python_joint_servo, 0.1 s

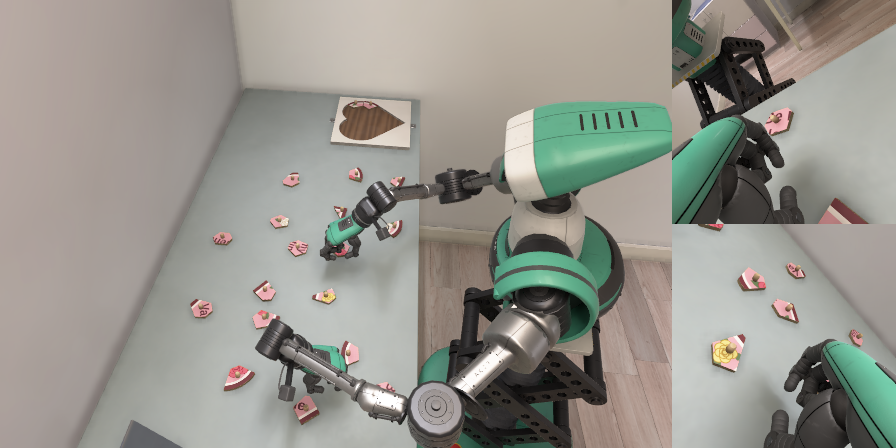R joints 49 24 -47 111 31 -85 30, 506 -13 883, 0 0 -100, 90 43 0, 11, tips 18 29 106, 17 66 108, 6 43 74, -10 40 66, -21 39 59. L joints 78 60 -73 81 106 -115 -135, 432 358 877, 0 0 -100, 93 36 0, 10, tips 18 -29 107, 18 -65 108, 6 -43 74, -10 -40 66, -22 -39 60. Torso joints 223. Base. Camera 274 892 1942, 19 -69 -70, -96 -27 0
right.servo_j([0.862, 0.423, -0.822, 1.945, 0.537, -1.491, 0.532])
right.gripper.move(0.011)
right.move_thumb(0.018, 0.029, 0.106)
right.move_index(0.017, 0.066, 0.108)
right.move_middle(0.006, 0.043, 0.074)
right.move_ring(-0.010, 0.040, 0.066)
right.move_little(-0.021, 0.039, 0.059)
left.servo_j([1.365, 1.052, -1.269, 1.406, 1.847, -2.012, -2.349])
left.gripper.move(0.010)
left.move_thumb(0.018, -0.029, 0.107)
left.move_index(0.018, -0.065, 0.108)
left.move_middle(0.006, -0.043, 0.074)
left.move_ring(-0.010, -0.040, 0.066)
left.move_little(-0.022, -0.039, 0.060)
torso.move(0.223)
base.move(0.000, 0.000, 0.000)

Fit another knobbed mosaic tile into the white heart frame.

right.servo_j([0.954, 0.306, -0.849, 1.711, 0.540, -1.405, 0.456])
right.move_middle(0.006, 0.044, 0.074)
right.move_ring(-0.010, 0.041, 0.065)
left.servo_j([1.526, 0.960, -1.502, 1.244, 1.826, -2.009, -2.581])
left.move_thumb(0.018, -0.028, 0.106)
left.move_little(-0.021, -0.039, 0.060)
torso.move(0.224)
